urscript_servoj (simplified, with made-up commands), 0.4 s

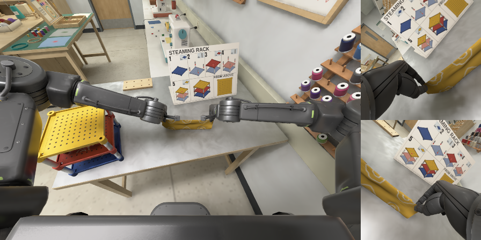R joints 85 49 -104 121 37 -70 86, 504 -147 86, 4 0 -100, 100 0 4, 0, tips 13 33 105, 14 44 106, 5 38 53, -8 36 47, -18 35 43. L joints 101 30 -122 117 43 -66 105, 504 75 86, 4 0 -100, -100 0 -4, 0, tips 14 -33 103, 14 -45 104, 6 -38 53, -9 -36 47, -18 -35 43. Torso joints 699. Base. Head 0 52. Camera 129 -1 562, 61 0 -79, 0 -100 0
right: servoj([1.4796, 0.8499, -1.8074, 2.1091, 0.6499, -1.2211, 1.5007])
right: rq_move(255)
right: set_thumb([0.013, 0.033, 0.105])
right: set_index([0.014, 0.044, 0.106])
right: set_middle([0.005, 0.038, 0.053])
right: set_ring([-0.008, 0.036, 0.047])
right: set_little([-0.018, 0.035, 0.043])
left: servoj([1.7614, 0.5227, -2.1284, 2.0417, 0.7436, -1.1488, 1.8405])
left: rq_move(255)
left: set_thumb([0.014, -0.033, 0.103])
left: set_index([0.014, -0.045, 0.104])
left: set_middle([0.006, -0.038, 0.053])
left: set_ring([-0.009, -0.036, 0.047])
left: set_little([-0.018, -0.035, 0.043])
set_torso([0.699])
set_base([0.000, 0.000, 0.0000])
set_head([-0.0012, 0.9077])

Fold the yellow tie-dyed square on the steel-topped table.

right: servoj([1.4285, 0.8729, -1.8619, 2.1918, 0.5044, -1.2479, 1.6017])
right: rq_move(254)
right: set_thumb([0.014, 0.047, 0.100])
right: set_index([0.017, 0.029, 0.100])
left: servoj([1.7003, 0.5209, -2.1580, 2.1186, 0.6065, -1.2174, 1.9446])
left: set_thumb([0.014, -0.041, 0.101])
left: set_index([0.015, -0.038, 0.101])
set_base([0.000, 0.000, 0.0006])
set_head([0.0002, 0.9078])
